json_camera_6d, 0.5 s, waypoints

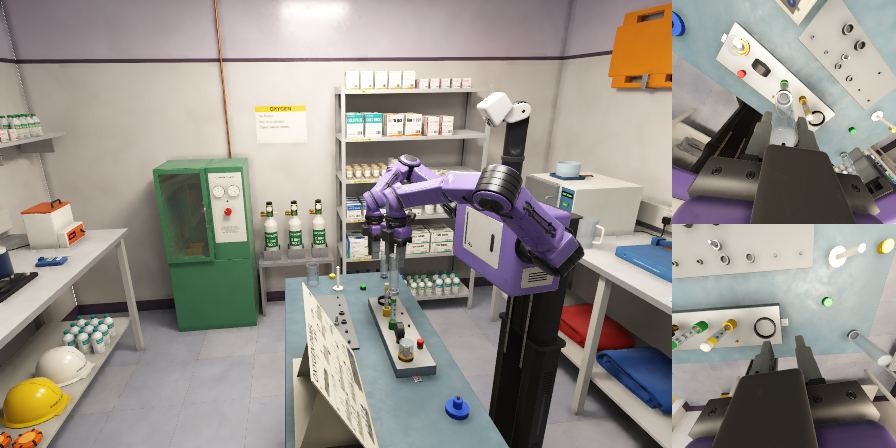R 141 112 1488, 1 95 32, -23 -31 92, 32. L 185 120 1254, 1 95 31, -60 -25 76, 34. Base. Camera 792, -1 -95 -32
{"right": {"position": [0.141, 0.112, 1.488], "rotation": [-0.972, 0.082, -0.219, -0.234, -0.307, 0.923], "gripper": 0.032}, "left": {"position": [0.185, 0.120, 1.254], "rotation": [-0.799, 0.196, -0.569, -0.602, -0.246, 0.760], "gripper": 0.034}, "base": [0.000, 0.000, 0.000]}

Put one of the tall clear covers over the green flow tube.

{"right": {"position": [0.141, 0.111, 1.489], "rotation": [-0.972, 0.082, -0.219, -0.234, -0.306, 0.923], "gripper": 0.032}, "left": {"position": [0.187, 0.185, 1.279], "rotation": [-0.799, 0.204, -0.566, -0.601, -0.247, 0.760], "gripper": 0.000}, "base": [0.000, 0.000, 0.000]}
